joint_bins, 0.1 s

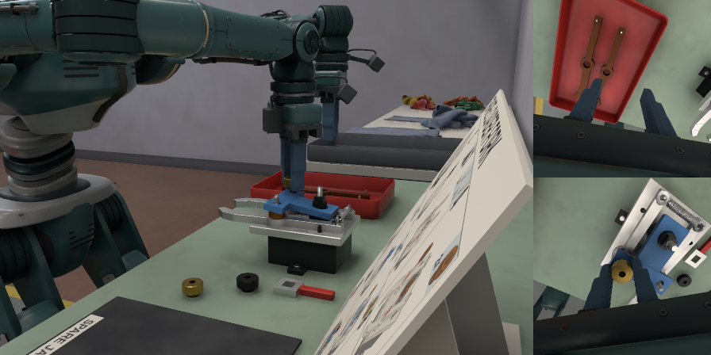R joints 90 10 -93 83 -89 87 -151, 465 19 110, -1 0 -100, 69 -73 -1, 26. L joints 96 52 -93 103 -86 91 -122, 460 242 152, 0 0 -100, 14 -99 0, 51. Torso joints 425. Base. Camera 727 -672 294, -40 89 -24, 91 40 -2

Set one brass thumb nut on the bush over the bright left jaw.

128 128 128 128 128 128 128 38 128 128 128 128 128 128 128 119 128 128 128 128
